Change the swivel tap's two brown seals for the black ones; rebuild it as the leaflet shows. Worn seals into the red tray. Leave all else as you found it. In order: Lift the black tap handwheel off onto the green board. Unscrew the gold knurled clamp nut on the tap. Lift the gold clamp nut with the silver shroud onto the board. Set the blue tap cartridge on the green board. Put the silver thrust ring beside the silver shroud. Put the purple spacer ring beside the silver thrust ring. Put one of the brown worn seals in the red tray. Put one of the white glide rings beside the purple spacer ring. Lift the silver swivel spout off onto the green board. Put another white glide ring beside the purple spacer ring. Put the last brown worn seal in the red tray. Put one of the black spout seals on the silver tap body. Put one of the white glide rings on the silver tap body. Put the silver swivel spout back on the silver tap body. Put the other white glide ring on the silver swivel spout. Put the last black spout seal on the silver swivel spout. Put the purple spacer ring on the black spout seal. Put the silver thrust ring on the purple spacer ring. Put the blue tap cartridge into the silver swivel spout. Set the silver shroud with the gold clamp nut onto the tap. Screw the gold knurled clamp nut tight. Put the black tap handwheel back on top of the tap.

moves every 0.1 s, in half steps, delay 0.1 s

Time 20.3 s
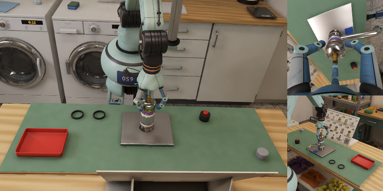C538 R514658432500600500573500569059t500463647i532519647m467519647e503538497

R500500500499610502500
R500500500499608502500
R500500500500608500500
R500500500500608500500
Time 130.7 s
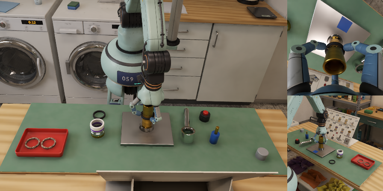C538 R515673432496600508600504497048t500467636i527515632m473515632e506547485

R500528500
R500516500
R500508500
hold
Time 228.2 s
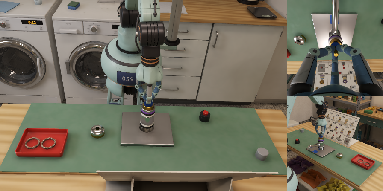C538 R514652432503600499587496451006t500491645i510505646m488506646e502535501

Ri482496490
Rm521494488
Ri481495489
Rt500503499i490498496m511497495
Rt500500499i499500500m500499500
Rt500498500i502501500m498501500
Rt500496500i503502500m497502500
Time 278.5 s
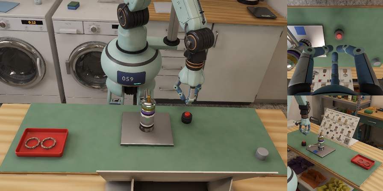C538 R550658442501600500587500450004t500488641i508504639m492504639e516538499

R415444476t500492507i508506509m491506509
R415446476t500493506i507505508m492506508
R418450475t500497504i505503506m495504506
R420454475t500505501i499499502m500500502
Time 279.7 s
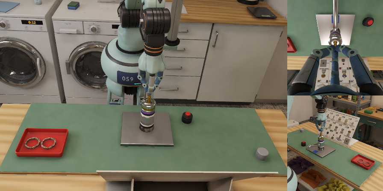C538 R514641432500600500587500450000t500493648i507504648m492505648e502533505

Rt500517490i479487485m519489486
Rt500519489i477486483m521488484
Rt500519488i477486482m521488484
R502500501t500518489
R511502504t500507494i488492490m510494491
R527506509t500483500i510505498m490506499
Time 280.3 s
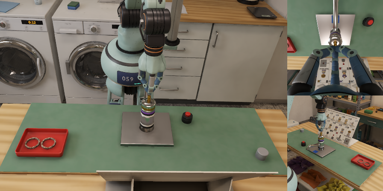C538 R515641432500600500587500450000t500495647i505504647m494504647e502533505

R549512516t500472500i526514499m476514500
R570518523t500476501m474515502
R582520527t500481500i521512501
R589522530m491505500
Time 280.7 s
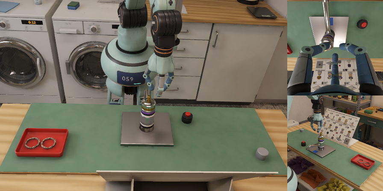C538 R525644435499600500587500450039t500471647i523514646m476514646e505533506

R589526530
R587532529
R580546527
R570560523
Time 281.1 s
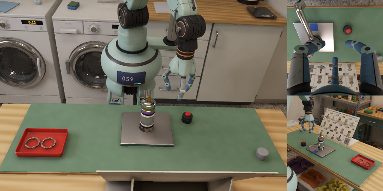C538 R545650442499600500587501450059t500462647i533519646m468519647e512535504

R553572518
R536578512
R519566506
R508548503
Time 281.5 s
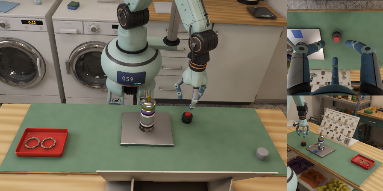C538 R557665446499600500587501450060t500462647i533519646m467519647e521541497

R502532501
R500520500
R500512500
R500508500
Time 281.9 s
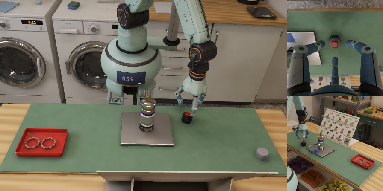C538 R558673446500600500587501450060t500462647i533519646m467519647e524545493

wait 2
R500500500
hold
R500502500
R500510500
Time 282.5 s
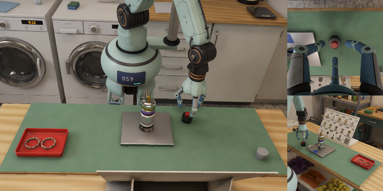C538 R558674446500600500587500450060t500462647i533519646m467519647e525545493

R497520501
R497534501
R498544499
R500542500
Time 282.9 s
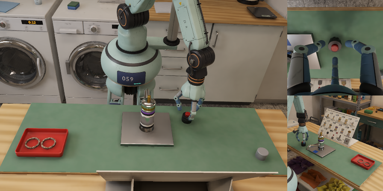C538 R557679446500600500587500450060t500462647i533519646m467519647e526547491

R500532500
R500522500
R500514500
R500508500
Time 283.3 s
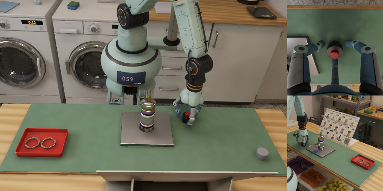C538 R557686446500600500587500450060t500462647i533519646m467519647e528551487

hold
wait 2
Rt500505500i496498500m504498500
hold
Rt500505500i496497500m504498500
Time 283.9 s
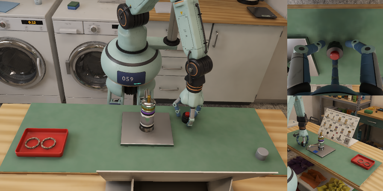C538 R557687446500600500587500450058t500463647i533519646m468518647e528552486

Rt500505500i496497500m504498500
Rt500505500i496498500m504498500
Rt500505500i496498500m504498500
Rt500505500i496498500m504497500
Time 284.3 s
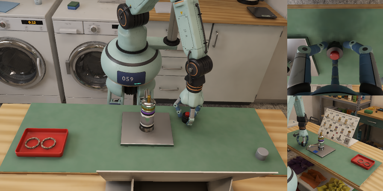C538 R557687446500600500587500450046t500470647i527516646m473516647e528552486

Rt500501500i496498500m501499500
Rt500499500i496498500m499500500
Rt500505498i496497498m506496498
Rt500512496i489493495m514492495
Rt500518493i482489491m521488490
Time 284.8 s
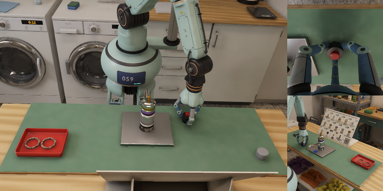C538 R557687446500600500587500450041t500472647i524514647m474515647e528552486

Rt500519492i480488490m523487489
R500496500t500513495i486493494m515490493
R500488500i485493494
R499472502t500512496m515489493
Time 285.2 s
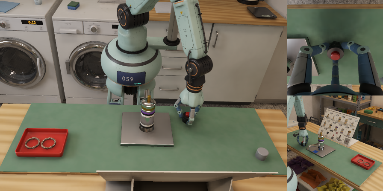C538 R557686446500600500587500450038t500474646i524513646m476515646e528552486

R497456501
R489436496
R473420491
R458414486t500513495i484492494m516489493
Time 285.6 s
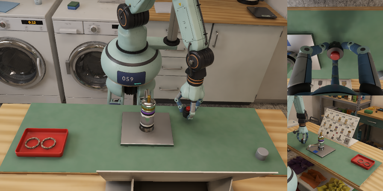C538 R556677446500600500587500450038t500474646i524513646m476514646e525546491

R445418482
R436426478t500515494i482491492m518488491
R428432476t500517493i480490491m521487490
R425438473i479490490m522486489
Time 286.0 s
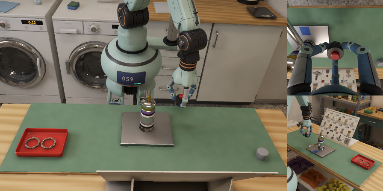C538 R545659442500600500587500450038t500474646i523513646m476514646e514537500

R423438472
R425440473
R424446475
R432458477
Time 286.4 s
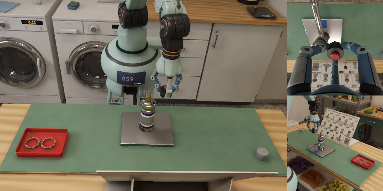C538 R528645437501600500587500450038t500474646i523513646m476514646e506533505

R447476482
R463492485t500514494i483491492m519488491
R480506491t500512495i486493494m516490493
R491512497
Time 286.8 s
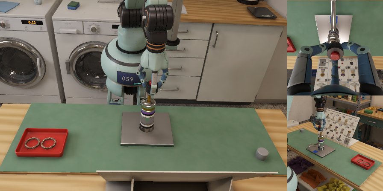C538 R516639432500600500587500451038t500474646i523513646m476514646e502532507

R496510499
R500506500
hold
R500500500
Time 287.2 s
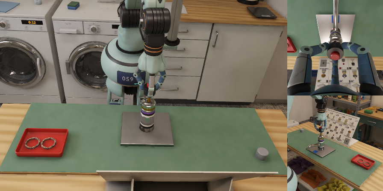C538 R514641432500600500587500450038t500474646i523514646m476514646e502533505

hold
hold
R500506500
R500512500
R500516500
